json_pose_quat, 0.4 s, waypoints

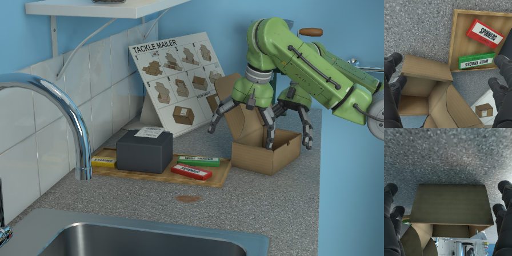R 469 -42 40, 14 51 -85, -98 19 -5, 126, tips 19 -76 146, 18 75 146, -18 75 146, -18 -75 146. L 509 211 122, 26 -16 -95, 95 24 22, 124, tips 18 70 146, 18 -70 146, -18 -70 146, -18 70 146. Base. Camera 121 1423 532, 37 -88 -30, -92 -40 1
{"right": {"position": [0.469, -0.042, 0.040], "rotation": [0.226, -0.619, 0.736, 0.156], "gripper": 0.126, "thumb": [0.019, -0.076, 0.146], "index": [0.018, 0.075, 0.146], "middle": [-0.018, 0.075, 0.146], "ring": [-0.018, -0.075, 0.146]}, "left": {"position": [0.509, 0.211, 0.122], "rotation": [0.152, 0.616, 0.773, 0.019], "gripper": 0.124, "thumb": [0.018, 0.070, 0.146], "index": [0.018, -0.070, 0.146], "middle": [-0.018, -0.070, 0.146], "ring": [-0.018, 0.070, 0.146]}, "base": [0.000, 0.000, 0.000]}

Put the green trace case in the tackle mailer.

{"right": {"position": [0.471, -0.029, 0.032], "rotation": [0.233, -0.617, 0.731, 0.174], "gripper": 0.117, "thumb": [0.019, -0.064, 0.147], "index": [0.018, 0.065, 0.147], "middle": [-0.018, 0.074, 0.146], "ring": [-0.018, -0.065, 0.147]}, "left": {"position": [0.532, 0.209, 0.120], "rotation": [0.154, 0.610, 0.777, 0.016]}}
